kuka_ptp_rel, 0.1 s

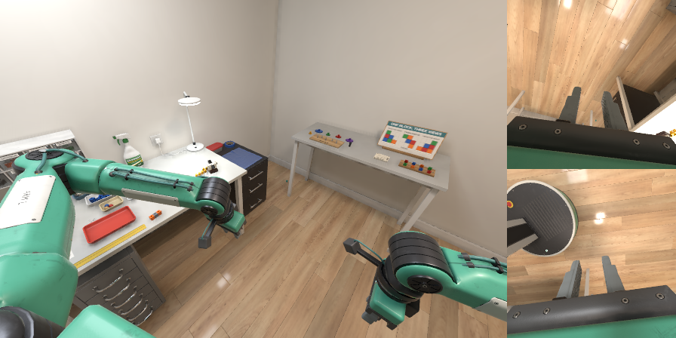R joints 74 48 -82 136 80 -94 16, 385 -167 1003, 0 1 -100, 94 -34 0, 32. L joints 92 59 -102 134 69 -77 68, 464 224 1007, 26 -3 -97, 17 99 1, 32. Torso joints 701. Base. Head 20 34. Camera 138 31 1510, 77 28 -57, 34 -94 0

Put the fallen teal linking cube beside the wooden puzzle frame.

R: PTP_REL {A1 0.00, A2 -0.07, A3 -0.01, A4 -0.15, A5 0.02, A6 0.00, A7 -0.08}
L: PTP_REL {A1 -0.03, A2 0.00, A3 -0.01, A4 -0.14, A5 0.03, A6 0.07, A7 -0.13}
SET_base({forward 3.1, left 1.0, turn_left -0.10})
